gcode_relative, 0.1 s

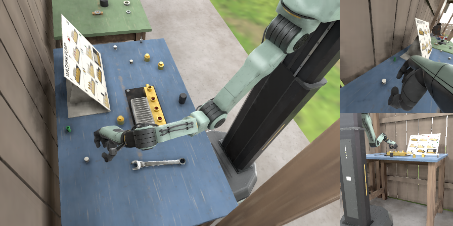R 788 -2 921, 45 6 -89, 18 -98 3, 17, tips 22 31 129, 23 81 130, 8 53 89, -14 49 79. Base. Camera 813 484 1817, -32 -51 -80, -91 41 11

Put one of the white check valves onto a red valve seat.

G91 G1 X7.4 Y-5.6 Z-7.9 A-0.2 B-0.2 C0.2 S16.7
